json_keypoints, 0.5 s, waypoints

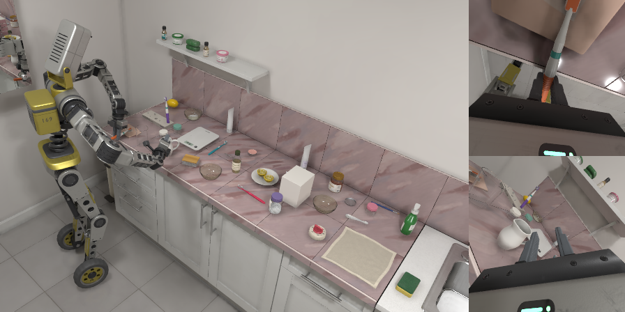R 443 -310 170, 64 76 1, 32 -28 90, 34. L 301 53 19, -20 -8 -98, 41 -91 -1, 16. Base. Camera -340 -1919 1325, 50 65 -57, 82 -57 8
{"right": {"points": [365.2, -401.8, 169.0, 433.8, -302.5, 145.5, 451.2, -317.6, 193.9]}, "left": {"points": [325.4, 63.2, 135.8, 308.6, 36.8, 18.6, 294.0, 69.3, 18.8]}, "base": [0.0, 0.0, 0.000]}

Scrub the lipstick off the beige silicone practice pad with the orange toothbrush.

{"right": {"points": [364.8, -400.5, 169.8, 433.5, -301.2, 146.2, 450.8, -316.2, 194.7]}, "left": {"points": [325.3, 71.8, 135.4, 305.2, 52.2, 18.4, 297.0, 70.4, 18.4]}, "base": [0.0, 0.1, 0.000]}
